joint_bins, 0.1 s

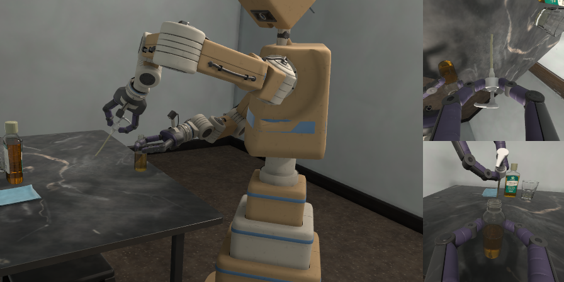R joints 36 6 -74 98 13 -31 119, 422 155 71, 61 77 -18, 79 -62 0, 29, tips 0 -23 145, 0 23 146. L joints 121 54 -111 123 -49 -10 -16, 481 216 151, 55 -36 -75, 84 21 51, 17, tips 0 15 146, 0 -19 146. Torso joints 365. Camera -30 1351 460, 19 -95 -27, -98 -21 6

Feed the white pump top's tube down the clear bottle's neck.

128 128 128 128 128 128 128 29 128 128 128 128 128 128 132 131 131 131 127 134 143 5 128 128 128 128 128 128 128
